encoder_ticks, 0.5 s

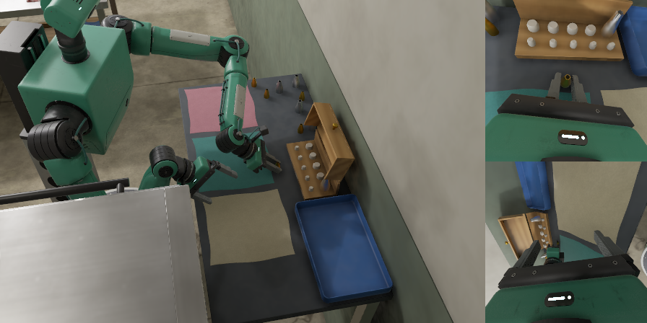R joints 21 14 -8 140 -156 109 -89, 528 -196 993, 68 24 -69, -60 -36 -71, 110. L joints 79 15 -98 98 29 -89 100, 676 10 881, 73 16 -66, 20 -98 -2, 21. Torso joints 609. Base. Camera 750 -1061 2126, -12 65 -75, 99 17 0
2287,2208,1960,3643,277,3286,1031,110,2943,2224,932,3162,2374,1038,3185,21,609,0,0,2048

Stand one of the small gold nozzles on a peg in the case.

2287,2208,1961,3643,278,3285,1030,110,2981,2189,962,3104,2419,1045,3141,16,609,0,0,2048
